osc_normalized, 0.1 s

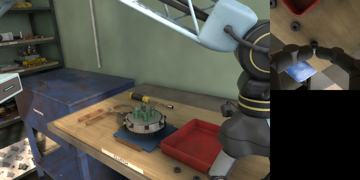R 897 -270 38, 0 -1 -100, 99 12 0, 3, tips 0 -15 158, 30 100 174, 0 11 160, -30 108 170. Camera 723 -590 371, -7 94 -32, 100 5 -7

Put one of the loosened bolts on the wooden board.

[0.000, 0.000, -0.007, 0.000, 0.000, 0.000, 1.00, 0.000, 0.000, 0.000, 0.000, 0.000, 0.000, 0.000, 0.000, 0.000, 0.000, 0.000, 0.000]
